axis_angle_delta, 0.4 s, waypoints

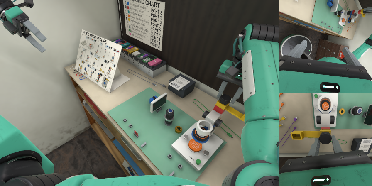R 612 -529 271, -3 2 -100, 15 99 2, 36. L 405 145 406, 13 -64 -76, -17 -77 62, 110. Camera 132 -470 651, 62 40 -68, 52 -85 -3

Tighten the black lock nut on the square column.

right position: 0.0 0.0 0.0; rotation: -0.05 0.02 1.00 2.6; gripper: 2.8
left position: 0.0 0.1 0.0
